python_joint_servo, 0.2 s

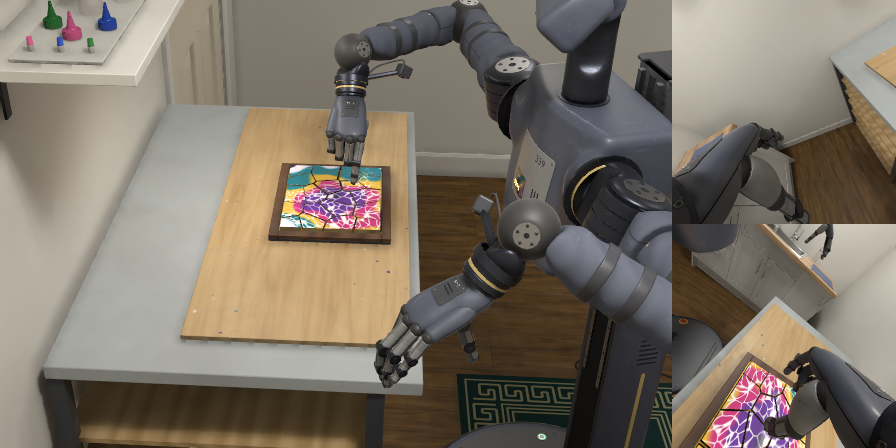R joints 78 96 -75 127 120 -65 -50, 359 -310 969, 1 0 -100, 27 96 0, 45, tips 15 5 124, 15 88 125, 6 44 74, -10 40 63, -21 38 57. L joints 108 94 -80 128 85 -82 34, 422 384 1079, 0 0 -100, -100 0 0, 96, tips 15 12 123, 21 -106 124, 4 -106 125, -13 -107 122, -28 -104 102. Torso joints 646. Base. Camera 726 1244 1867, -17 -82 -54, -98 20 1
right.servo_j([1.368, 1.679, -1.313, 2.211, 2.086, -1.138, -0.865])
right.gripper.move(0.045)
right.move_thumb(0.015, 0.005, 0.124)
right.move_index(0.015, 0.088, 0.125)
right.move_middle(0.006, 0.044, 0.074)
right.move_ring(-0.010, 0.040, 0.063)
right.move_little(-0.021, 0.038, 0.057)
left.servo_j([1.893, 1.639, -1.394, 2.229, 1.492, -1.434, 0.597])
left.gripper.move(0.096)
left.move_thumb(0.015, 0.012, 0.123)
left.move_index(0.021, -0.106, 0.124)
left.move_middle(0.004, -0.106, 0.125)
left.move_ring(-0.013, -0.107, 0.122)
left.move_little(-0.028, -0.104, 0.102)
torso.move(0.646)
base.move(0.000, 0.000, 0.000)

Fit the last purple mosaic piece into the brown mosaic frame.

right.servo_j([1.414, 1.723, -1.245, 2.268, 2.142, -1.206, -0.806])
right.move_ring(-0.010, 0.040, 0.065)
right.move_little(-0.021, 0.039, 0.059)
